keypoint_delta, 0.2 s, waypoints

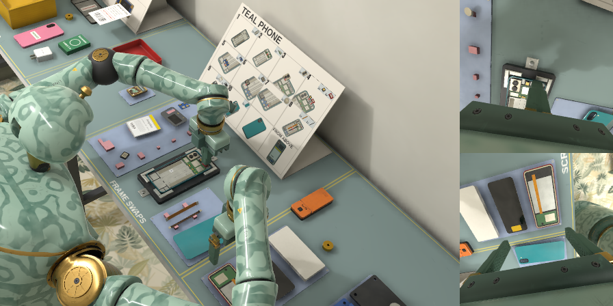R 118 1044 682, -1 100 0, -79 0 -61, 110. L 50 1109 988, 0 100 -1, 62 -1 -78, 0. Base. Camera 1145, 7 74 67, 99 -10 0

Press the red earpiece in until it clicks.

R499499501500500499501501498 L493513496505500497499500504 B500500500
